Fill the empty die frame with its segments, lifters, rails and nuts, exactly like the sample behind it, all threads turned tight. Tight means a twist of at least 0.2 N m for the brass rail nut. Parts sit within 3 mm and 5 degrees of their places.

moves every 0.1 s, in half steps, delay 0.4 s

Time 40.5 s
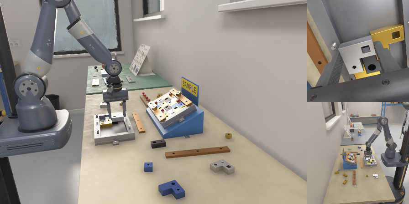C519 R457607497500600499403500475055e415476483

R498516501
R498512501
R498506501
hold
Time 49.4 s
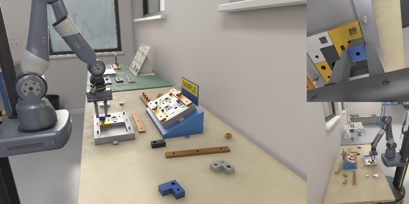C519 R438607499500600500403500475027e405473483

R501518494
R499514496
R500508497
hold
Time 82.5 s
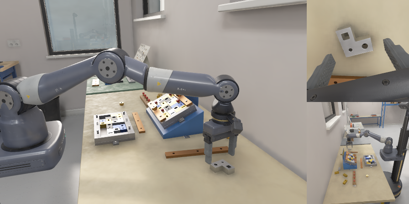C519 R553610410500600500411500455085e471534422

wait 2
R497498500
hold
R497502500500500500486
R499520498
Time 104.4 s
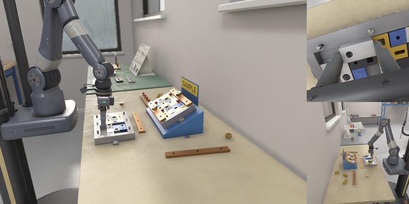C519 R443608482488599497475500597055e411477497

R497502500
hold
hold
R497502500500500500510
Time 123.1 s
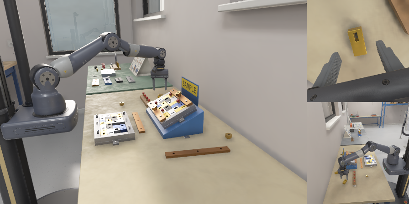C519 R510608607500600500401500512058e444526559

R499518498502500499486
R499536498502500499480
R499534498
R499520498
hold
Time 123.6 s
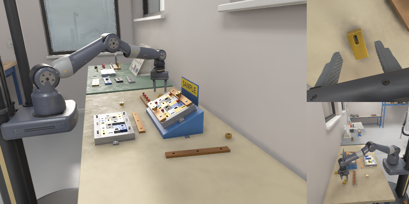C519 R510610607500600500401500516058e444527559

hold
R499498498500500500462
hold
hold
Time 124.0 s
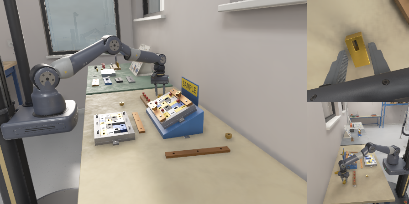C519 R510617607501600500401500516038e445530560

hold
hold
hold
R496470495500492500500
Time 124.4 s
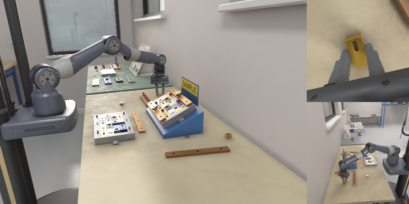C519 R510617607500600500401500516028e445530560

R491442484500482500500
R471426452500472500500
R452428416500462500500
R439446391500456500500
R431470381500454500500
R428486377498452501500
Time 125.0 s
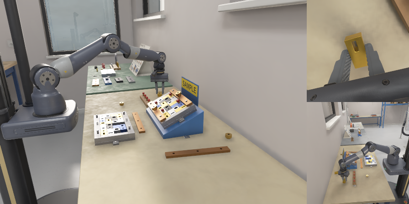C519 R509612606500600500400500510027e444525559

R429492375498450501500
R431496371498448501500
R436498371498448501500
R443498370499446498500
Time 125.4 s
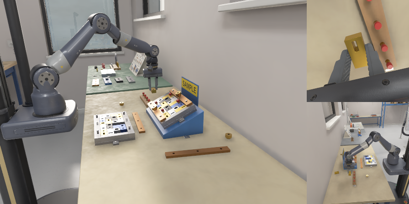C519 R497601585501600501402501478027e434500546

R451498367499446498500
R454498362498446501500
R461500362498446501500
R467500362497446500500
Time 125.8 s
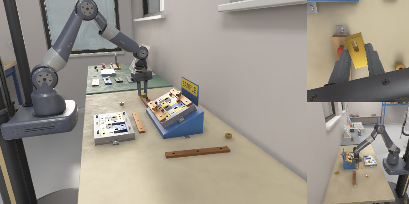C519 R482600557500600501418500443027e424486531

R473498360497446500500
R479498358497448500500
R482498356497450500500
R483498358497452500500
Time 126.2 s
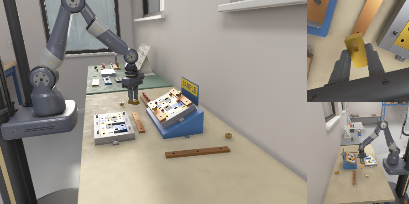C519 R473600528500600501447501415027e417479517

R483502360497454500500
R485510374498456501500
R490518400498460501500
R495528439497470500500
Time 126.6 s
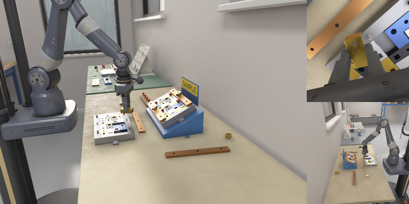C519 R468600498500600501484501401027e413477505

R499532476497482500500
R501522494
R502508499500498500500
hold
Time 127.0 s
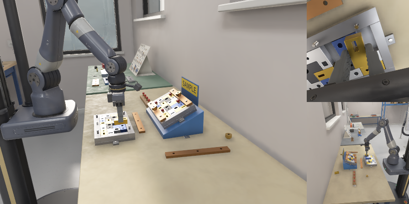C519 R464603472500600501517501402027e414479493

hold
hold
hold
hold
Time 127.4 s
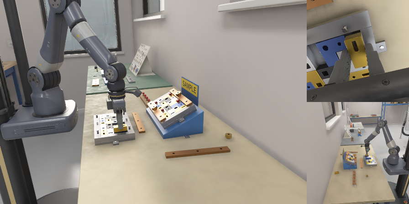C519 R464607469500600500526500403027e418481490

R500500503
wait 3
R500500500
R498502501
R498506501
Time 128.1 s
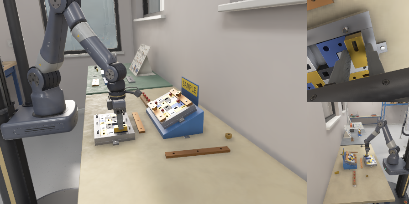C519 R464608470500600500525500403027e418482490

R498510501
R500514500
R500516500
R499514498
R497508500
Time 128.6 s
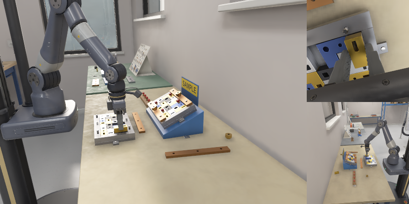C519 R464609470500600500525500403027e419482490

hold
hold
R498502501500500500510
R498502501500500500505
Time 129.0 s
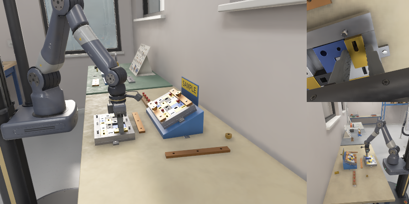C519 R465612470500600500525500403027e421484489

hold
hold
hold
hold
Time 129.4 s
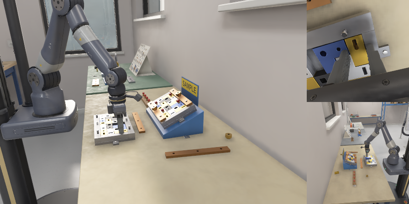C519 R464612470500600500525500403034e421484489

R498478504500500500525
R498456517
R494454559502498499500
R491468602503496498500
R491484624502496496500
R489494633502496496500
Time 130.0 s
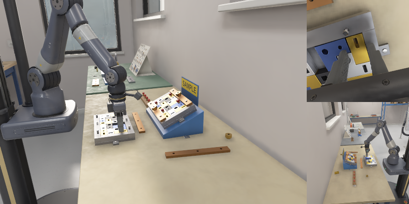C519 R464609470500600500525500403039e420483490

R489500636504496495500
R488500634504496495500
R489500633504496495500
R491500634505496496500
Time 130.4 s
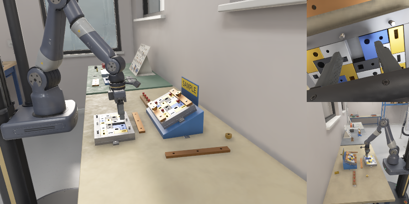C519 R463603492502600501528500404057e413477500

R500500637505496496500
R514498632504496495500
R536498628504496495500
R556500615505496496500
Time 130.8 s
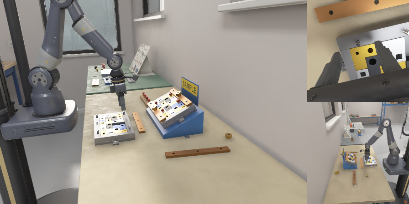C519 R460604521506600502531500405057e410475512

R580500600505494496500
R602500583505494494500
R617500560505496494500
R626498541504496495500
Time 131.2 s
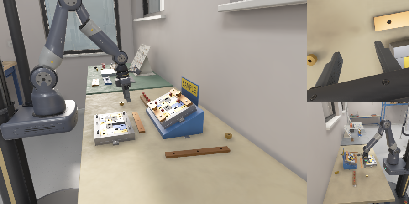C519 R465603549509600503533500406057e411477525

R630498527502496493500
R633498521502496493500
R632500516502496493500
R632500516502496493500
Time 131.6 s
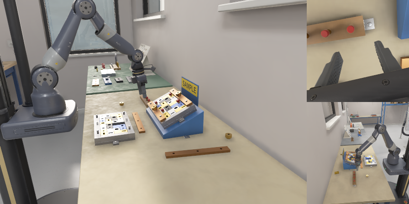C519 R487603565512599506537501407057e423486534

R630500517501496494500
R625504517501496494500
R611512515502496493500
R588520511502496493500
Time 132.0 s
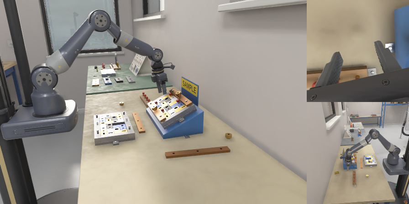C519 R516603571516598508540501408057e438500537

R556526505502496493500
R528528501
R513516500
R503506500500500497500
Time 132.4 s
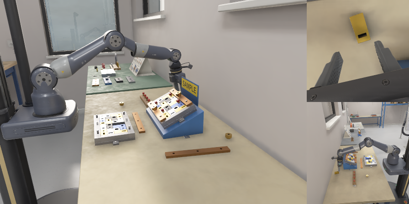C519 R542605575519598509543501410057e453523540

R499498498
hold
hold
hold
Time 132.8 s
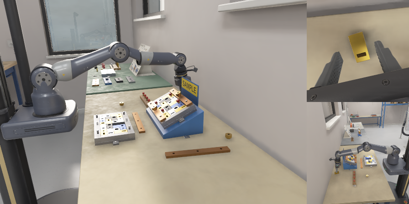C519 R548610576521597510544500410057e458537540

hold
R498498497
hold
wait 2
R499518498500498500486
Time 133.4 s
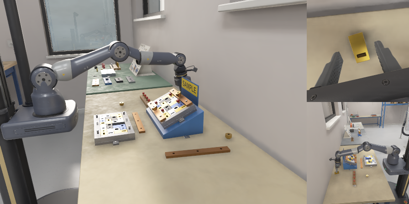C519 R548610576522597510544500410057e457536540

R499536498500498500480
R499534498
R499518498
R499508498
hold
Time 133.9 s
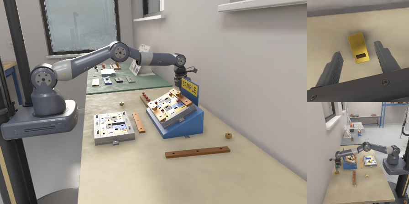C519 R548613575521597511545500411051e458536540

hold
R497498500500500500463
hold
hold
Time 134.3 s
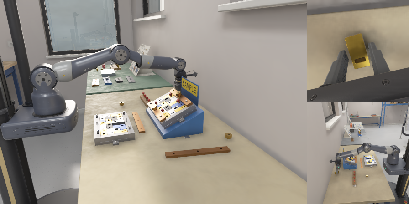C519 R548617575521597511545500411037e458539540

hold
hold
hold
R498472497503508500500
R492444496505520504500
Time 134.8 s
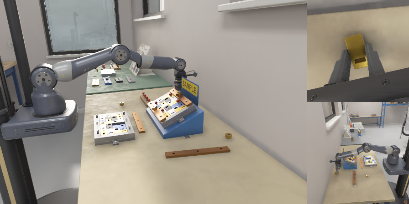C519 R548617575521597510545500411028e458540541

R467420490507540510500
R437414482508556514500
R409428475508566517500
R391452471508570517500
R383474470508574517500
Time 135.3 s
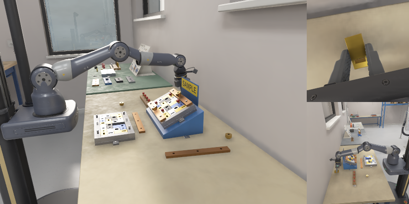C519 R547610575520597511535503406027e458536540

R379484468506578518500
R381494464503580518500
R383498460503582518500
R386498451502584516500
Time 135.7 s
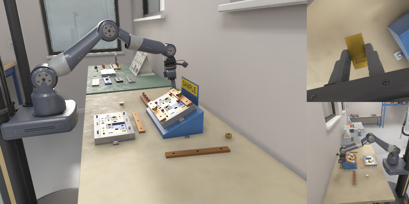C519 R527597570514599508484510402027e447511537

R392498439499584516500
R399498425496584515500
R407498415496586515500
R419498405495586514500
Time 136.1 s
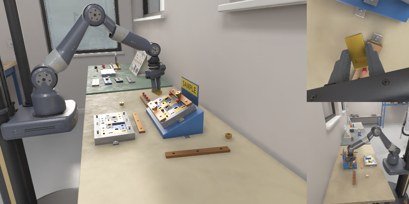C519 R501596562505600505430507429027e433493533

R431498397492586513500
R442500389490584513500
R449500385487582512500
R457498382486580511500
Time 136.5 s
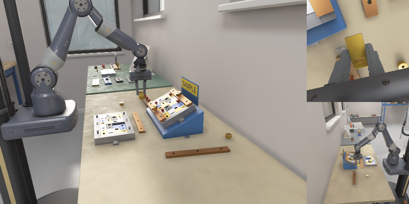C519 R480596545497600502401497485027e422483526

R462498379484578509500
R465504379484576509500
R467512382483572508500
R471528402482566506500
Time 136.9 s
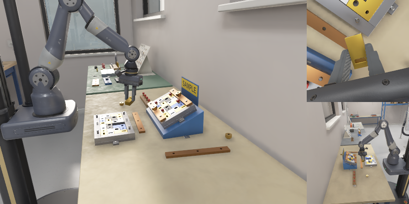C519 R468596522488599499412490546027e416478516

R478540427482560506500
R487544460488542504500
R496538485494520502500
R499522496
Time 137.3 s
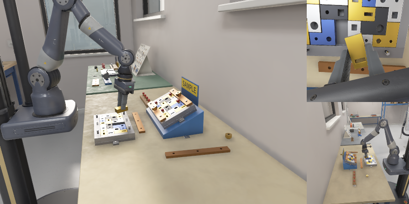C519 R461598497481598496450494587027e415478506

hold
hold
R498500501
R500504500
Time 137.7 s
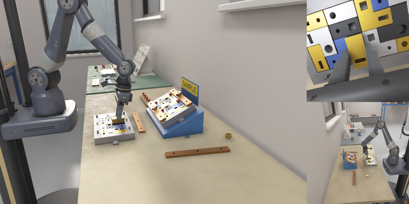C519 R459607490477597494475500597027e422482502

R499508498
R499510498
R498512501
R498514501
R499512498
